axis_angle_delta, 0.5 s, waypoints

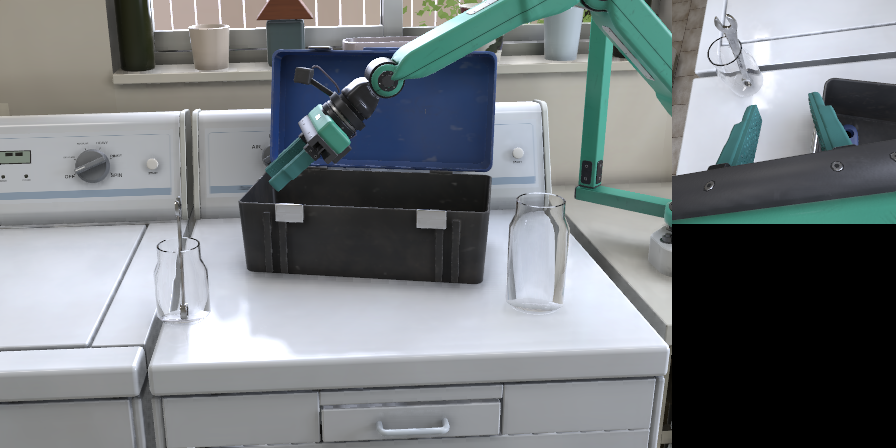R 549 -459 181, 58 -49 -65, -62 -79 4, 48. Camera 1419 468 551, -69 -64 -33, -67 74 -2

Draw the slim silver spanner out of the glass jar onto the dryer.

position: 10.7 -1.0 0.2; rotation: -0.41 -0.91 0.05 21.3; gripper: 5.1
